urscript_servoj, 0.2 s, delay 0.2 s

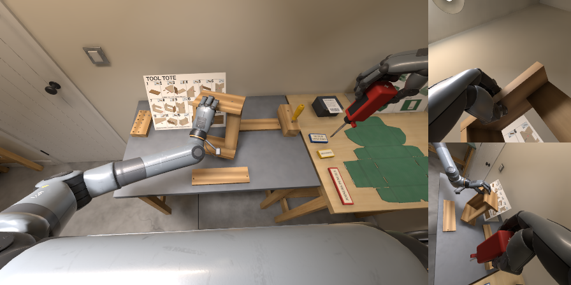R joints -10 69 42 121 102 -93 -25, 423 -422 492, 2 -3 -100, 68 73 -1, 36, tips 10 20 123, 26 72 124, 6 73 124, -14 43 57. L joints 32 35 -68 103 102 56 -64, 605 -28 299, 89 -33 -30, -28 10 -95, 9, tips 17 -34 123, 25 -60 124, 6 -60 123, -14 -59 120. Torso joints 921. Base. Head -2 58. Camera 124 -5 781, 53 -2 -85, -4 -100 0
servoj([-0.1802, 1.2057, 0.7373, 2.1117, 1.7877, -1.6309, -0.4345]) # right
rq_move(159) # right
set_thumb([0.010, 0.020, 0.123]) # right
set_index([0.026, 0.072, 0.124]) # right
set_middle([0.006, 0.073, 0.124]) # right
set_ring([-0.014, 0.043, 0.057]) # right
servoj([0.5663, 0.6166, -1.1887, 1.7918, 1.7831, 0.9779, -1.1244]) # left
rq_move(230) # left
set_thumb([0.017, -0.034, 0.123]) # left
set_index([0.025, -0.060, 0.124]) # left
set_middle([0.006, -0.060, 0.123]) # left
set_ring([-0.014, -0.059, 0.120]) # left
set_torso([0.921])
set_base([0.000, 0.000, 0.0000])
set_head([-0.0426, 1.0077])

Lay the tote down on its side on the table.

servoj([-0.1835, 1.2022, 0.7417, 2.1125, 1.7876, -1.6329, -0.4371]) # right
rq_move(198) # right
set_thumb([0.020, 0.061, 0.107]) # right
set_index([0.024, 0.049, 0.117]) # right
set_middle([0.006, 0.051, 0.115]) # right
set_ring([-0.013, 0.043, 0.057]) # right
servoj([0.5570, 0.9309, -1.2177, 1.9303, 1.6255, 0.8743, -0.7772]) # left
rq_move(255) # left
set_thumb([0.024, -0.075, 0.101]) # left
set_index([0.023, -0.040, 0.115]) # left
set_middle([0.006, -0.053, 0.119]) # left
set_ring([-0.013, -0.056, 0.119]) # left
set_torso([0.922])
set_base([0.000, 0.000, 0.0001])
